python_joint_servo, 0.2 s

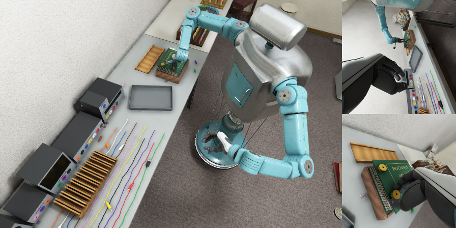R joints 89 60 -105 119 65 -108 163, 377 -375 129, 0 0 -100, -19 -98 0, 26, tips 15 26 124, 25 66 125, 7 68 126. L joints 27 61 -1 107 114 -73 -94, 468 293 301, 60 -33 -73, 25 94 -21, 15, tips 15 -32 125, 24 -62 125, 6 -62 126. Torso joints 325. Base. Camera 778 594 1110, -22 -51 -83, -95 31 5
right.servo_j([1.550, 1.047, -1.841, 2.074, 1.128, -1.892, 2.837])
right.gripper.move(0.026)
right.move_thumb(0.015, 0.026, 0.124)
right.move_index(0.025, 0.066, 0.125)
right.move_middle(0.007, 0.068, 0.126)
left.servo_j([0.471, 1.057, -0.020, 1.864, 1.989, -1.278, -1.633])
left.gripper.move(0.015)
left.move_thumb(0.015, -0.032, 0.125)
left.move_index(0.024, -0.062, 0.125)
left.move_middle(0.006, -0.062, 0.126)
torso.move(0.325)
base.move(0.000, 0.000, 0.000)

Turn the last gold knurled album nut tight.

right.servo_j([1.551, 1.053, -1.847, 2.094, 1.105, -1.887, 2.812])
right.gripper.move(0.027)
right.move_index(0.024, 0.067, 0.125)
right.move_middle(0.007, 0.067, 0.126)
left.move_index(0.024, -0.062, 0.126)
